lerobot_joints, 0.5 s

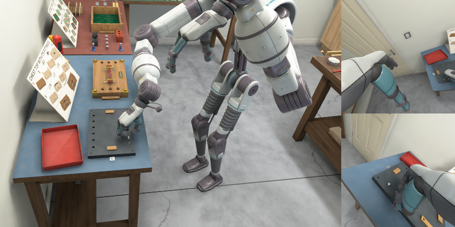R joints 67 15 -83 85 23 -74 75, 711 119 837, 0 0 -100, 100 1 0, 6, tips 24 40 133, 27 77 136, 9 55 93. L joints 79 55 -22 103 64 -109 25, 646 427 1415, 0 0 -100, -100 0 0, 119, tips 21 14 152, 30 -130 154, 6 -130 154. Torso joints 555. Base. Camera 1180 1110 1906, -45 -63 -64, -86 51 10
{"right_j1.pos": 66.9, "right_j2.pos": 15.1, "right_j3.pos": -82.8, "right_j4.pos": 85.2, "right_j5.pos": 22.6, "right_j6.pos": -73.7, "right_j7.pos": 75.4, "right_grip.pos": 5, "right_thumb_x.pos": 24.0, "right_thumb_y.pos": 39.6, "right_thumb_z.pos": 133.2, "right_index_x.pos": 26.5, "right_index_y.pos": 76.9, "right_index_z.pos": 135.6, "right_middle_x.pos": 8.9, "right_middle_y.pos": 54.6, "right_middle_z.pos": 92.9, "left_j1.pos": 78.5, "left_j2.pos": 55.4, "left_j3.pos": -22.0, "left_j4.pos": 103.4, "left_j5.pos": 63.7, "left_j6.pos": -109.1, "left_j7.pos": 24.8, "left_grip.pos": 100, "left_thumb_x.pos": 21.4, "left_thumb_y.pos": 13.5, "left_thumb_z.pos": 151.9, "left_index_x.pos": 29.9, "left_index_y.pos": -129.6, "left_index_z.pos": 153.6, "left_middle_x.pos": 5.8, "left_middle_y.pos": -130.1, "left_middle_z.pos": 154.5, "t1.pos": 554.7, "forward.pos": 0.0, "left.pos": 0.0, "turn_left.pos": 0.0}

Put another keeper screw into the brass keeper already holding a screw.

{"right_j1.pos": 66.3, "right_j2.pos": 14.6, "right_j3.pos": -82.8, "right_j4.pos": 83.6, "right_j5.pos": 21.7, "right_j6.pos": -72.2, "right_j7.pos": 75.5, "right_grip.pos": 5, "right_thumb_x.pos": 24.1, "right_thumb_y.pos": 39.4, "right_thumb_z.pos": 133.2, "right_index_x.pos": 26.5, "right_index_y.pos": 77.0, "right_index_z.pos": 135.5, "right_middle_x.pos": 8.9, "right_middle_y.pos": 54.7, "right_middle_z.pos": 92.3, "left_j1.pos": 78.5, "left_j2.pos": 55.4, "left_j3.pos": -21.9, "left_j4.pos": 103.4, "left_j5.pos": 63.7, "left_j6.pos": -109.1, "left_j7.pos": 24.8, "left_grip.pos": 100, "left_thumb_x.pos": 21.4, "left_thumb_y.pos": 13.5, "left_thumb_z.pos": 151.9, "left_index_x.pos": 29.9, "left_index_y.pos": -129.6, "left_index_z.pos": 153.6, "left_middle_x.pos": 5.8, "left_middle_y.pos": -130.1, "left_middle_z.pos": 154.5, "t1.pos": 554.7, "forward.pos": 0.0, "left.pos": 0.0, "turn_left.pos": 0.0}
